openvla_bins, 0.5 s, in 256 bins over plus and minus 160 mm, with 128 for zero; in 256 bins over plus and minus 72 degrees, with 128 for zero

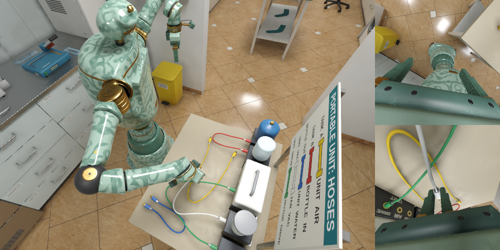R 43 215 844, 30 27 91, -75 -52 40, 14. L -56 -386 971, 4 58 81, -1 81 -58, 110. Base. Camera 898, -4 -58 -81

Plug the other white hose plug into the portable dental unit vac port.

153 156 111 130 162 178 1 128 128 128 128 128 128 255 128 128 128
